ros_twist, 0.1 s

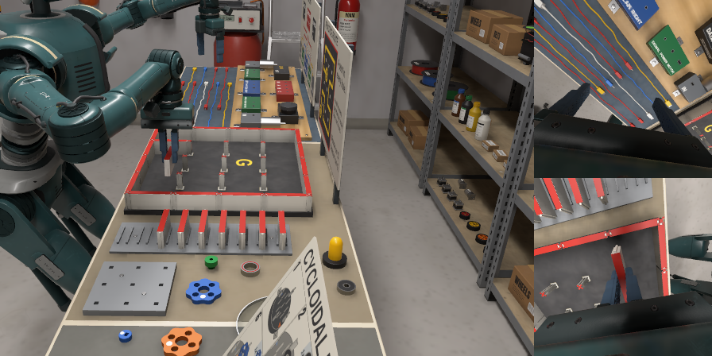R 344 -206 957, 0 -7 -100, -100 0 0, 11. L 386 438 1038, 0 0 -100, 57 -82 0, 110. Base. Camera 532 -1289 1448, 3 89 -45, 100 -2 3

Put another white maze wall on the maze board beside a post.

right_twist: {linear: {x: 0.029, y: 0.194, z: -0.009}, angular: {x: 0.00, y: 0.00, z: 0.00}}
right_gripper: {position: 0.000}
left_twist: {linear: {x: 0.000, y: 0.000, z: 0.000}, angular: {x: 0.00, y: 0.00, z: 0.00}}
left_gripper: {position: 0.110}
cmd_vel: {linear: {x: 0.000, y: 0.000}, angular: {z: 0.00}}
